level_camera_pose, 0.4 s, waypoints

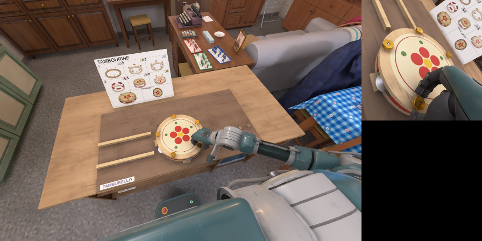R 92 644 261, 1 100 0, -78 1 62, 30, tips 15 24 124, 24 69 125, 7 69 126, -10 41 63, -21 39 58. Base. Camera 722, 0 84 54, 100 0 0
R523661315501600500422501562030t500500500i500500500m500500500r500500500l500500500 B500500500

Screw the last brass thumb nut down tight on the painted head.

R523661315500600500400500506030t500501500i500500501r500500503l500500501
